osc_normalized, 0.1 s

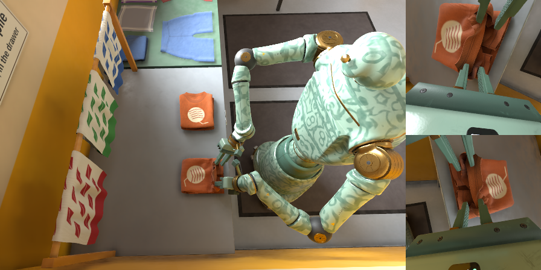R 524 72 854, 54 43 -73, 83 -12 54, 22. L 538 172 851, 52 -22 -83, -84 4 -54, 22. Base. Camera 634 391 1896, -4 -41 -91, -99 12 -1

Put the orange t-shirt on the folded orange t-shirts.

[-0.021, -0.011, 0.012, -0.012, 0.007, 0.002, 0.60, -0.025, 0.005, 0.019, 0.000, 0.000, 0.000, 0.60, 0.000, 0.000, 0.000]
